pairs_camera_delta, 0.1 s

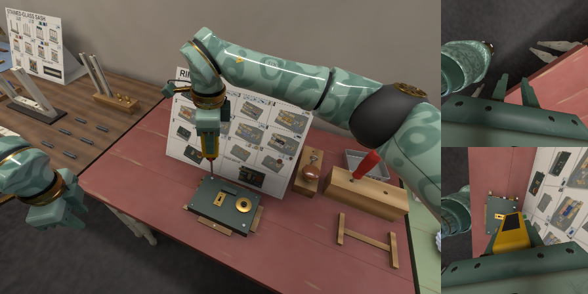R -24 -14 504, 0 67 75, 1 -75 67, 42. L -333 166 483, 0 66 75, -24 -73 64, 28. Base. Head 0 48. Camera 566, 0 -67 -74

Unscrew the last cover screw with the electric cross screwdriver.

R: position x=+4 y=+3 z=-6 grip=-10 | L: position x=+0 y=+0 z=+0 | base forward=+0 left=+0 turn_left=+0.0
